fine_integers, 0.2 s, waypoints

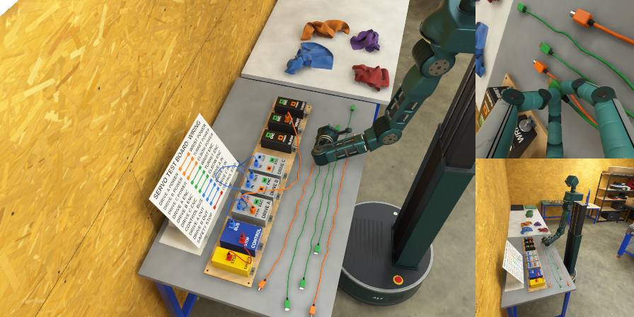R 345 -138 67, -11 -70 -71, 11 70 -71, 6, tips 0 -1 145, 15 9 152, -13 8 151. Base. Camera 435 1197 1556, 15 -60 -78, -98 -18 -5
34518,-13833,6678,-2235,-28449,11762,556,0,-57,14490,1522,879,15224,-1307,755,15137,0,0,0

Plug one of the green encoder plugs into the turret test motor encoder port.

34420,-14568,8194,-2318,-28220,12067,0,0,-139,14490,-700,-434,13873,749,-420,13856,-1,0,0
